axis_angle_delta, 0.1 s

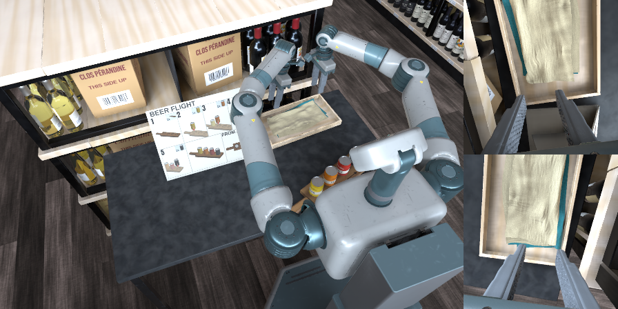R 753 -227 149, 1 1 -100, 100 6 1, 46. L 739 -9 147, -1 13 -99, -100 -6 0, 46. Base. Camera -253 437 1205, 59 -14 -80, -31 -95 -7

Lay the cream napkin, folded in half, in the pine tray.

right position: -4.1 -0.4 4.0; rotation: -0.22 0.98 0.00 0.5; gripper: 8.6
left position: -4.2 -0.2 4.0; rotation: -0.20 0.98 0.00 0.5; gripper: 8.6
base: 0.0 0.0 0.0
